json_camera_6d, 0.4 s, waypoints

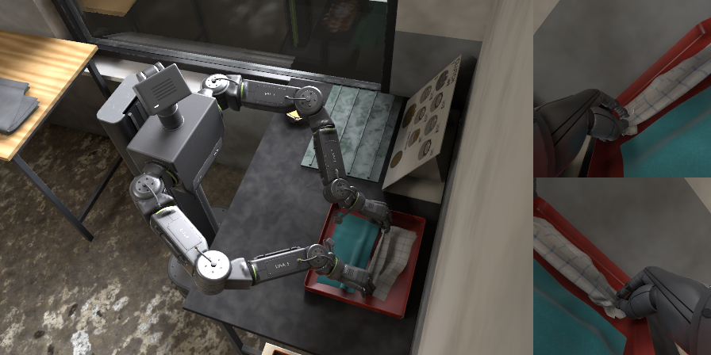R 298 322 1438, 48 61 64, 80 -1 -60, 0, tips 11 40 102, 19 44 106, 1 45 105, -10 39 103, -24 40 92. L 371 159 1539, 47 61 64, -80 0 59, 0, tips 14 -43 101, 21 -50 105, 3 -40 106, -11 -38 102, -23 -40 92. Base. Camera 1422, -14 -56 -81
{"right": {"position": [0.298, 0.322, 1.438], "rotation": [0.357, -0.795, 0.491, 0.804, -0.007, -0.595], "gripper": 0.000, "thumb": [0.011, 0.040, 0.102], "index": [0.019, 0.044, 0.106], "middle": [0.001, 0.045, 0.105], "ring": [-0.010, 0.039, 0.103], "little": [-0.024, 0.040, 0.092]}, "left": {"position": [0.371, 0.159, 1.539], "rotation": [-0.359, 0.794, -0.490, -0.804, 0.004, 0.594], "gripper": 0.000, "thumb": [0.014, -0.043, 0.101], "index": [0.021, -0.050, 0.105], "middle": [0.003, -0.040, 0.106], "ring": [-0.011, -0.038, 0.102], "little": [-0.023, -0.040, 0.092]}, "base": [0.000, 0.000, 0.000]}

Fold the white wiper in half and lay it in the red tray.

{"right": {"position": [0.298, 0.323, 1.438], "rotation": [0.358, -0.794, 0.492, 0.805, -0.005, -0.594], "gripper": 0.000, "thumb": [0.019, 0.072, 0.079], "index": [0.015, 0.019, 0.092], "middle": [0.005, 0.032, 0.098], "ring": [-0.010, 0.039, 0.103], "little": [-0.023, 0.040, 0.092]}, "left": {"position": [0.372, 0.158, 1.540], "rotation": [-0.358, 0.796, -0.489, -0.805, 0.003, 0.594], "gripper": 0.015, "thumb": [0.009, -0.021, 0.104], "index": [0.018, -0.062, 0.106], "middle": [0.003, -0.049, 0.106], "ring": [-0.010, -0.047, 0.102], "little": [-0.027, -0.051, 0.094]}, "base": [0.000, 0.000, 0.000]}
